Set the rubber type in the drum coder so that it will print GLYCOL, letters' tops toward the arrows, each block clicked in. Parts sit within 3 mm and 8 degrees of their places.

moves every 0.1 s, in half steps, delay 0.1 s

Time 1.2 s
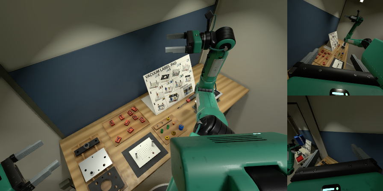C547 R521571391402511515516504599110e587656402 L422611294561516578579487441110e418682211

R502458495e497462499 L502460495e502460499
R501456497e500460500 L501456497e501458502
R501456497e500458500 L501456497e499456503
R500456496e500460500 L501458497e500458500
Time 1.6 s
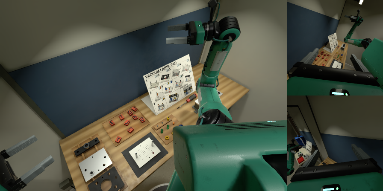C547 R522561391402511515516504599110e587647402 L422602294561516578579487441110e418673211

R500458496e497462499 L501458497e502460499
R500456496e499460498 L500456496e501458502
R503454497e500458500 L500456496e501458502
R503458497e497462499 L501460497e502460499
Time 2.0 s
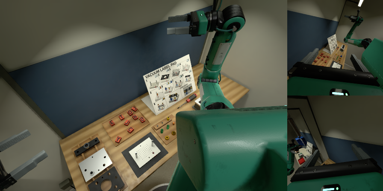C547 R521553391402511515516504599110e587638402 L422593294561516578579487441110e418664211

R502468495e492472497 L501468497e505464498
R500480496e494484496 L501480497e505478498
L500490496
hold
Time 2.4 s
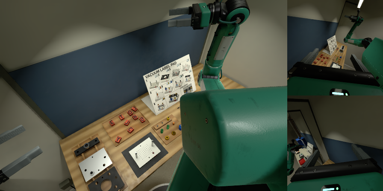C547 R521547391402511515516504599110e586631401 L422588294561516578579487441110e419657210

hold
L503498497
hold
B500500498
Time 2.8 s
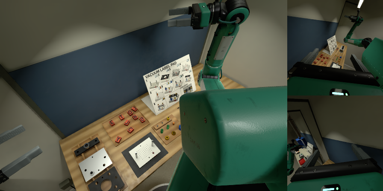C547 R521547391402511515516504599110e586631401 L422588294561516578579487441110e419657210

B500500491
B500500479
B500500465
B500500452
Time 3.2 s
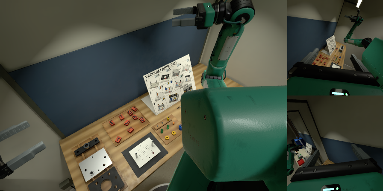C547 R527547392403511519520504598110e590631400 L423588299564516575577487437110e418657214

B500500441
B500500433
B500500428
B500500424
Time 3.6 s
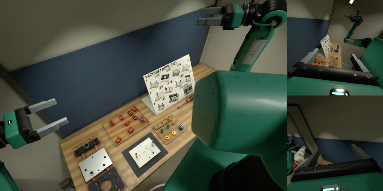C547 R553547393408511536537504593110e615631390 L435588320576516562564487425110e414657235

B500500424
B500500425
B500500430
B500500439
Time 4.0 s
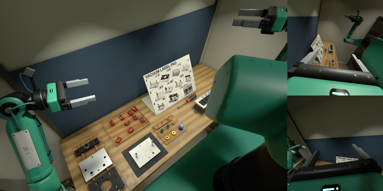C547 R585547387418511556556504582110e644631371 L453588342588516544546487412110e414657264

B500500448
B500500460
B500500473
B500500487
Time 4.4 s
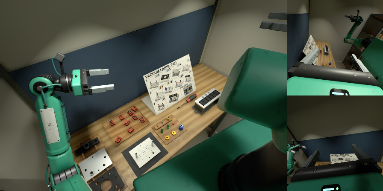C547 R604547380426511567568504574110e662631354 L467587354594516531533487407110e418657284

hold
hold
hold
hold
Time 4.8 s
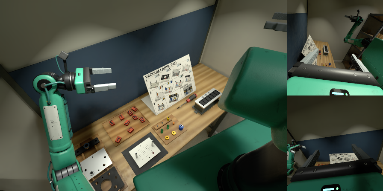C547 R606547379427511568569504573110e665631351 L468588355594516530532487406110e419657287

R496520495500500500460
R487544495499498498460
R466570498496492495460
R446590498493486490471
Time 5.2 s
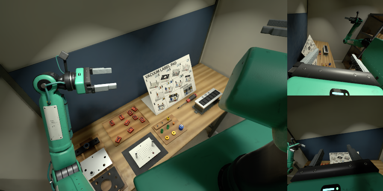C547 R604553379427512567568504573069e662636351 L469587355594516530532487406110e419657287

R430600497489480485500
R421600496487474482500
R415598497486470478500
R413596498487470475500
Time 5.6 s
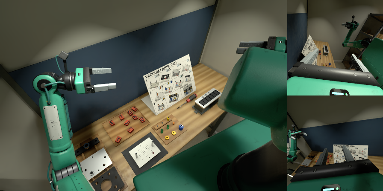C547 R586578380418528550553503585050e653652347 L468587355594516530532487406110e419657287

R411594497488468475500
R409594498488468475500
R407592499490468474500e492498510
R407590499492468473500e488490523
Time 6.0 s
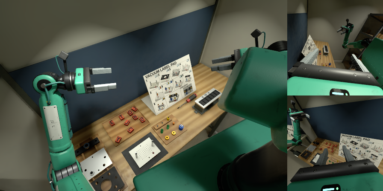C547 R569595381416545531535502593050e652655346 L468588355594516530532487406110e419657287

R407588499494466472500e483484534
R410588500496466471500e471484542
R410588500497468470500e453490550
R410588500500468471500e436496553
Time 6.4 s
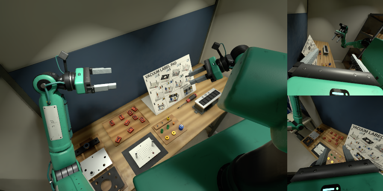C547 R549615381423563508512502599050e648652352 L468587355594516530532487406110e419657287

R410586500500468471500e425502552
R410586501503468472500e414506548
R412586501505468473500e412508543
R415586502505470473500e409508537
